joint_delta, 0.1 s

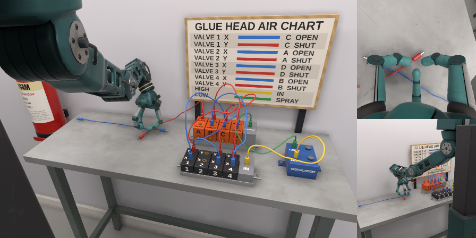R joints -19 53 38 -29 -109 -104, 522 137 31, -44 8 -89, -29 93 22, 24, tips 0 -20 136, 17 10 136, -17 10 136. Torso joints 681. Base. Camera -189 -326 534, 80 35 -48, 37 -93 -5

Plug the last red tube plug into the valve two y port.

R500501496501503502501t500500500i500500500m500500500 T501 B500500500
